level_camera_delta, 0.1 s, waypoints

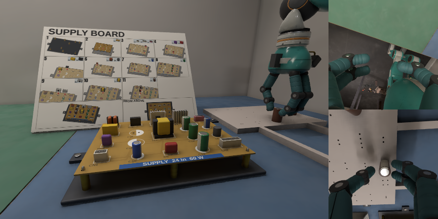R 300 97 380, 0 100 0, 20 0 -98, 29, tips 0 -24 146, 12 23 147, -12 23 147. L -355 -54 17, -1 100 0, 89 1 46, 43, tips 0 31 130, 12 -29 130, -12 -29 131. Base. Head -11 15. Camera 149, 0 26 97, 100 0 0

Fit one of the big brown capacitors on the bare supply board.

R500500500500500500501t500501500i500500500m500500500 L500499500501500499499t500500500i500500500m500500500 B500500500 E499500
